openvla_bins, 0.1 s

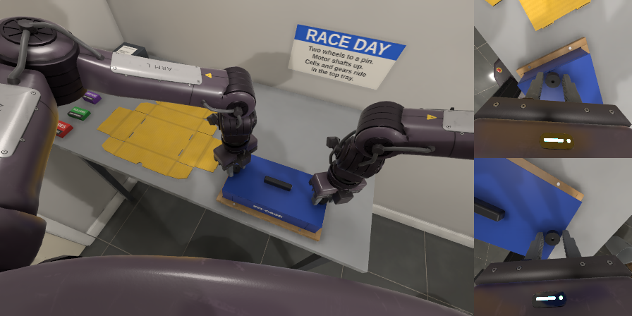R 235 112 593, 0 55 84, 99 -13 9, 34. L -3 31 647, 0 55 84, 80 -51 33, 34. Base. Head 7 57. Camera 644, 0 -54 -84

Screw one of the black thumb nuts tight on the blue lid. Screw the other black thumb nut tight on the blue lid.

128 128 128 129 126 125 36 128 128 128 128 126 126 35 128 128 128 128 128
